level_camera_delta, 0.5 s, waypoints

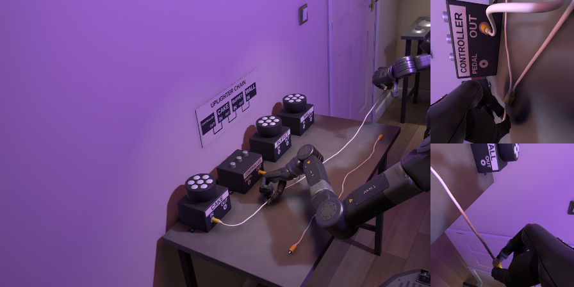R 625 782 1725, 41 70 58, -82 0 58, 2, tips 15 34 125, 16 58 127, 6 44 66, -10 42 58, -22 41 53. L 52 945 1238, -47 70 -54, 75 0 -66, 0, tips 15 -40 123, 17 -50 124, 6 -43 71, -10 -40 63, -21 -39 57. Base. Camera 962, -7 48 87, 99 14 0

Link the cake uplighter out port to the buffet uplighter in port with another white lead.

R500500500500500500498t501509497i501490497m500500500r500500500l500500499 L481479499500499500500t501492497i501508497m500500495r500500495l500499496 B500500500
